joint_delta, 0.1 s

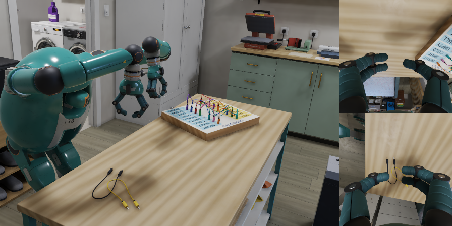R joints 121 52 -68 91 105 -103 49, 506 -91 228, -4 -2 -100, 95 32 -4, 23, tips 0 -21 130, 12 20 130, -12 19 130. L joints 108 73 -53 120 94 -101 -18, 474 184 225, 25 1 -97, 0 100 1, 29, tips 0 24 130, 12 -23 130, -12 -23 130. Torso joints 396. Base. Camera 1209 -1081 705, -44 82 -35, 87 49 6

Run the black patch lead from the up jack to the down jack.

R500500500500500500500501t500500500i500500500m500500500 L500500500500500500500499t500500500i500500500m500500500 B499481500
